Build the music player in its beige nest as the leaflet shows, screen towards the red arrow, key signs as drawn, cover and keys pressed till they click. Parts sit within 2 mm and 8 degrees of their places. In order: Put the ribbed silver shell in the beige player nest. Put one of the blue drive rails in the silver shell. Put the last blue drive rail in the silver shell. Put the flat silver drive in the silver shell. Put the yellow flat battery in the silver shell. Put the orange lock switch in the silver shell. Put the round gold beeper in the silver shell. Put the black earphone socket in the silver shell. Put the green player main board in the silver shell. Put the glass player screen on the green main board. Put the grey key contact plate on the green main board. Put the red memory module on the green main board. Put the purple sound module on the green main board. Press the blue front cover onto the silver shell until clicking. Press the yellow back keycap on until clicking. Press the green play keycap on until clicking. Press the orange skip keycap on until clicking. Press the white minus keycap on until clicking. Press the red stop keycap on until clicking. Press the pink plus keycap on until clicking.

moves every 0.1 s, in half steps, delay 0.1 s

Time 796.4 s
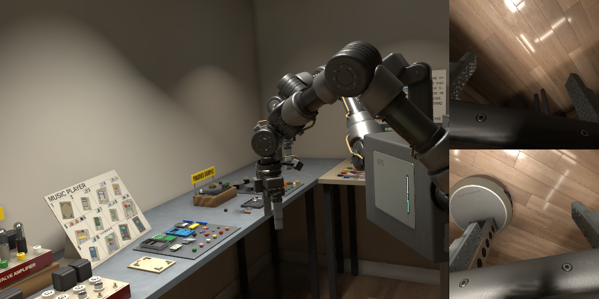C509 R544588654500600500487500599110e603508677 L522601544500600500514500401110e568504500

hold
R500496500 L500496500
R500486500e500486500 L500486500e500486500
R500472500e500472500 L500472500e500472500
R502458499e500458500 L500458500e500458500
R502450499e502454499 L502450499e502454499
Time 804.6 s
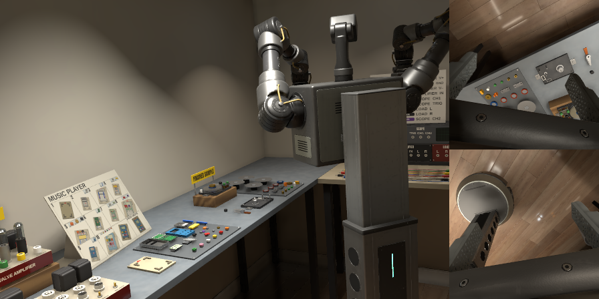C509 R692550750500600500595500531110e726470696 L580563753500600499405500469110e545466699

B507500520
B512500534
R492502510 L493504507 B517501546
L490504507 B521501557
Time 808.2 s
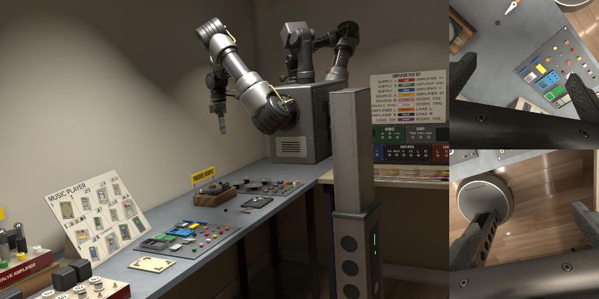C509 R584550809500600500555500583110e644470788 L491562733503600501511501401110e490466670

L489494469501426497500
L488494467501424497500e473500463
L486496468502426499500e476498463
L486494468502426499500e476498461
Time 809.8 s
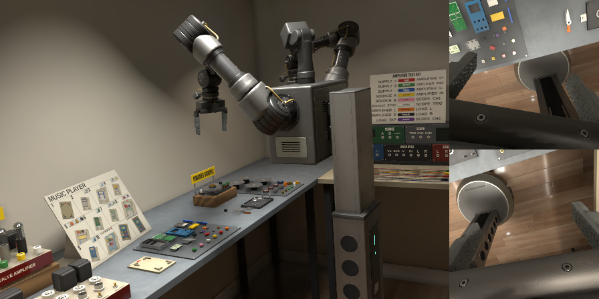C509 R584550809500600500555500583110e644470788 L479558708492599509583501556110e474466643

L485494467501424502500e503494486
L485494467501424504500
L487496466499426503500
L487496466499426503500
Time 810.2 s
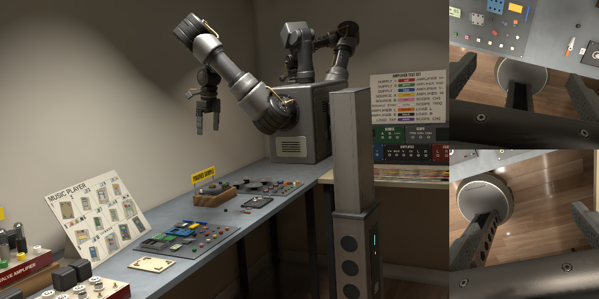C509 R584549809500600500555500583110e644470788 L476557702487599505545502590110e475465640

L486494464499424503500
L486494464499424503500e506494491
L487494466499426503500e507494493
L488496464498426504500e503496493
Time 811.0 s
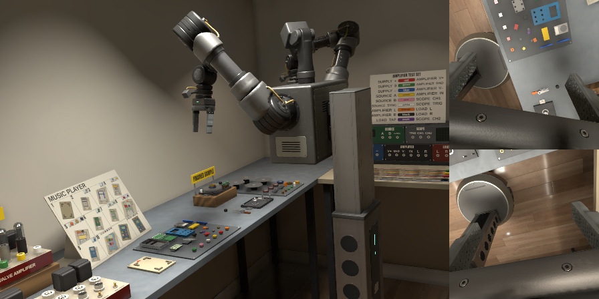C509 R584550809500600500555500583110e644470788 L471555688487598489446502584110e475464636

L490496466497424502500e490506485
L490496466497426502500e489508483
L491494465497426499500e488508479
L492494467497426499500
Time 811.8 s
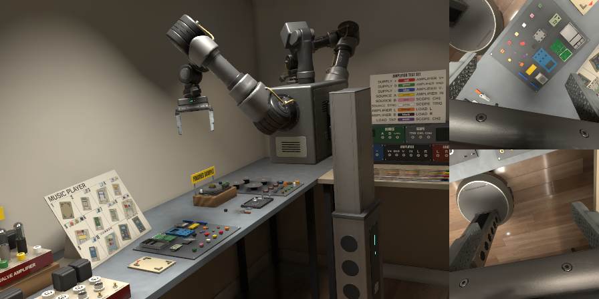C509 R584550809500600500555500583110e644470788 L467553675504598479400503498110e470467628

L495496477497426499500e502500467
L498496482496434498500e495506470
L498498489499446498500
L498498494499464498500
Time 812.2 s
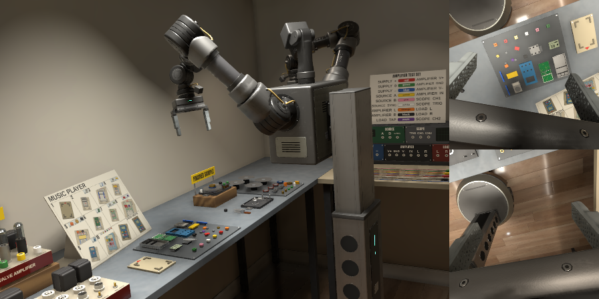C509 R584550809500600500555500583110e644470788 L466552670514597481413503450110e469468622

L499500498500482500500
L500500500500494500500
hold
hold
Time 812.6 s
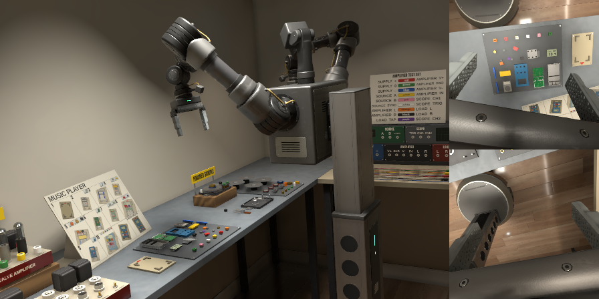C509 R584549809500600500555500583110e644470788 L465552670518597484423504436110e467470619

hold
hold
L489522498501498502460
L478548496502494503460
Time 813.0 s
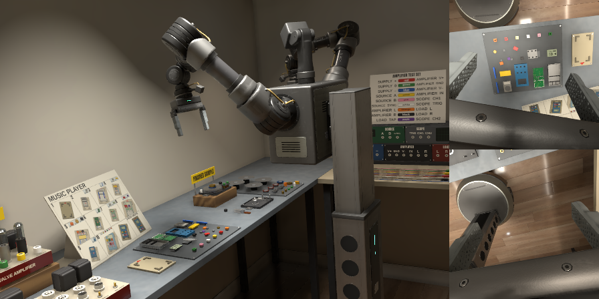C509 R584550809500600500555500583110e644470788 L465552670518597484423504436110e467470619

L458584492502492503460
L445610489503490505461e446562495
L436626487506488506500e440578492
L435630488507488507500e436594487
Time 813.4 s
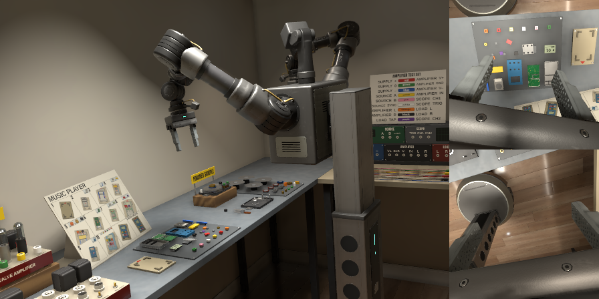C509 R584549809500600500555500583110e644470788 L457569668516598487427503432066e459478619

L436628487506490508500e438604486
L438628486506490508500e445608486
L436626487506488508500e455602487
L437626489507488510500e462606487
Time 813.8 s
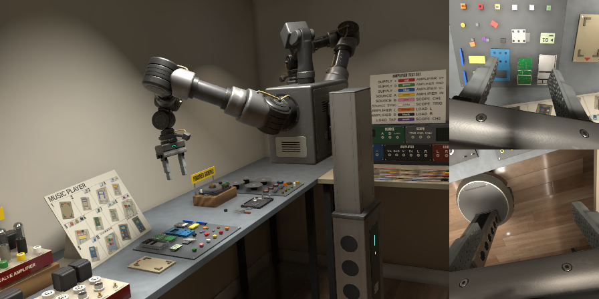C509 R584550809500600500555500583110e644470788 L443598666513599492433502426063e445503616

L437626489507488510500e468608488
L436628487506490508500e473610489
L435628485504488509500
L436626487504488509500e486598497
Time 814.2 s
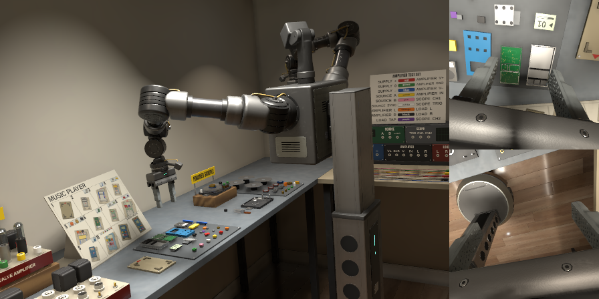C509 R584549809500600500555500583110e644470788 L432620664509600495438502421063e441519615

L441614491505488511500e492590503
L448598491504490509500e495578503
L460572493504490509500e498552504
L473548496504492507500
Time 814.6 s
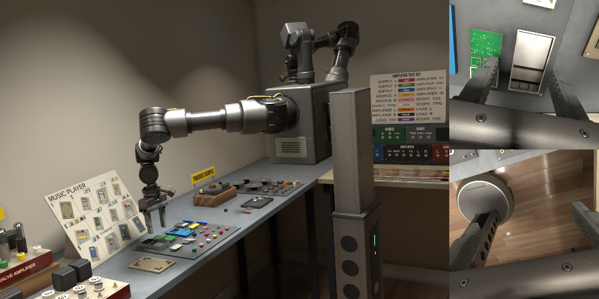C509 R584549809500600500555500583110e644470788 L421641661503600498445500417063e439536616

L486524500
L494510502502498503500
hold
hold
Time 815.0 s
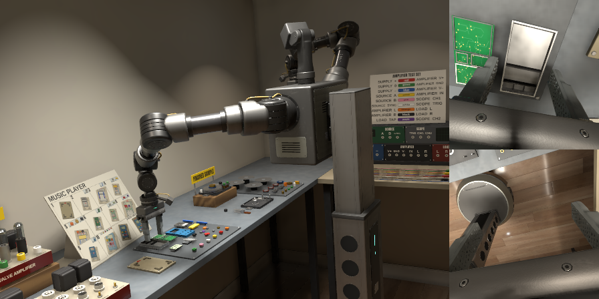C509 R584549809500600500555500583110e644470788 L418646661500600500447500415063e439541616

hold
L497512499
L496524498
L496530498
L499526498
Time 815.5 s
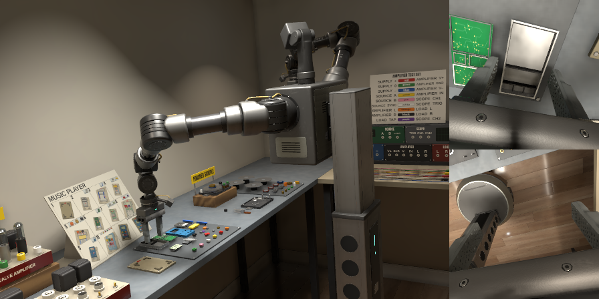C509 R584550809500600500555500583110e644470788 L418649661500600500447500415063e439543616

L500518500
L500512500
hold
hold
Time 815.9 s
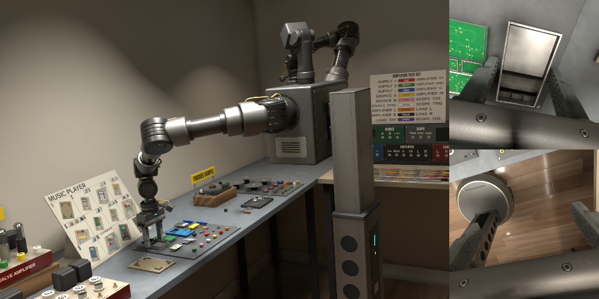C509 R584550809500600500555500583110e644470788 L418653661500600500447500415063e439545617

hold
L500500500500500500489
hold
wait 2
L500500500500500500497
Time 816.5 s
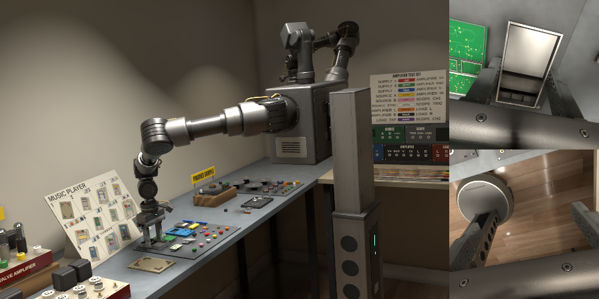C509 R584550809500600500555500583110e644470788 L418653661500600500447500415054e439546617

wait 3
L500490500
L501480497
L501468487
L505464471
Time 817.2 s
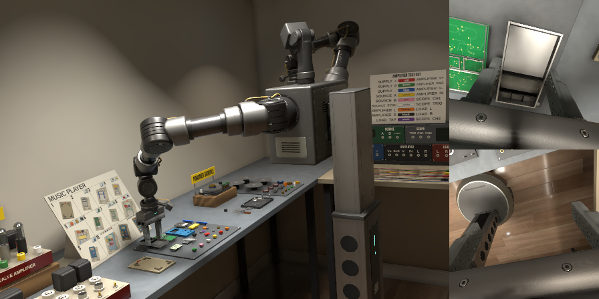C509 R584550809500600500555500583110e644470788 L418651661500600500447500415053e439545617

L508470440
L512482413e517480417
L515494385e527496393
L514500373
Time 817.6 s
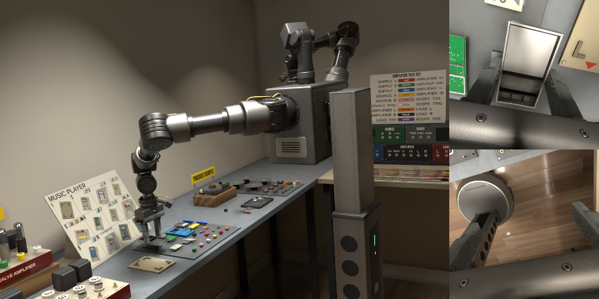C509 R584550809500600500555500583110e644470788 L419645648500600500447500415053e440541606

L516516376
L515526392500498500500
L512530420
L506524448
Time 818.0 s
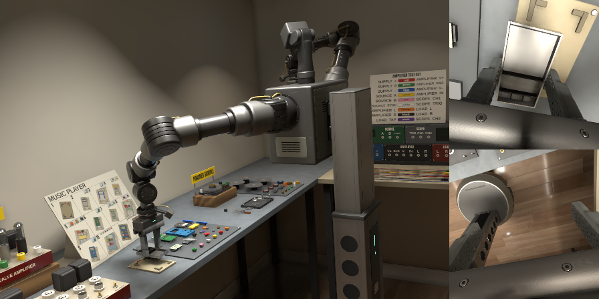C509 R584549809500600500555500583110e644470788 L422649625500600500448500415053e447542586

L502516474e513512480
L501508487e508514487
L501504497
hold
